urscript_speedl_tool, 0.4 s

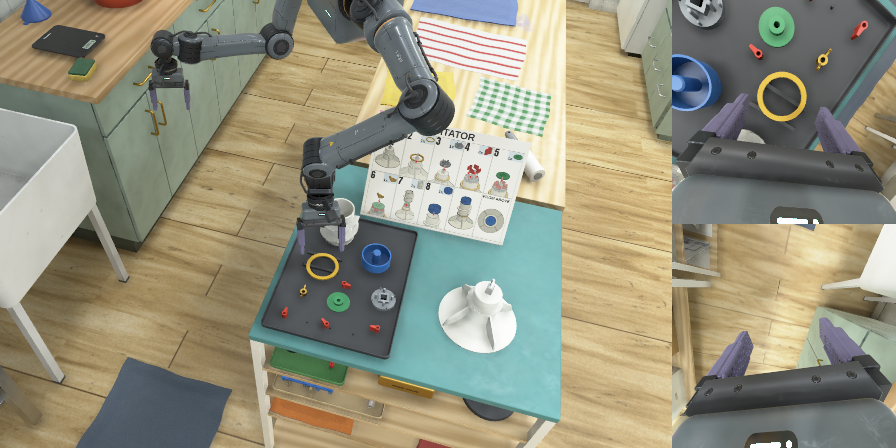R -492 1165 1521, -2 99 -15, -99 -4 -15, 94. L 14 1160 934, 5 93 -36, -99 0 -13, 94. Base. Camera 1238, 3 75 66, 100 -4 0

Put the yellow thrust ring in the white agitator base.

speedl(in_tool([0.000, 0.000, 0.000, 0.00, 0.00, 0.00]), a=5) # right
rq_move(0) # right
speedl(in_tool([-0.002, -0.002, 0.053, 0.01, 0.03, -0.02]), a=5) # left
rq_move(0) # left
set_base([0.000, 0.000, 0.000])
